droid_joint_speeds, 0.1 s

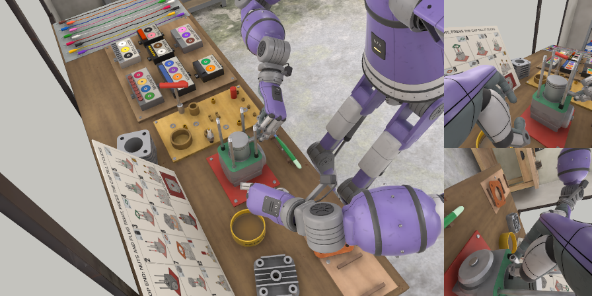R joints 55 45 -67 132 20 -48 -16, 397 2 122, 63 8 -77, 2 99 12, 2, tips 15 35 124, 16 58 126, 6 45 64, -10 43 57. L joints 70 60 -62 90 125 -50 -26, 478 170 155, -29 -56 -78, -78 61 -15, 16, tips 17 -25 107, 17 -69 107, 6 -44 74, -10 -41 66. Torso joints 466. Base. Camera 678 537 891, -18 -57 -80, -89 43 -11

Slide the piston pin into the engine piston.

[0.10, -0.03, 0.00, -0.12, 0.13, 0.05, -0.05, 1.00, 0.000, 0.000, 0.000, 0.000, 0.000, 0.000, 0.000, 0.000, 0.000, 0.000, 0.000, 0.000, 0.00, 0.00, 0.00, 0.00, 0.00, 0.00, 0.00, 0.83, 0.000, 0.000, 0.000, 0.000, 0.000, 0.000, 0.000, 0.000, 0.000, 0.000, 0.000, 0.000, 0.000, 0.000, 0.000, 0.00]
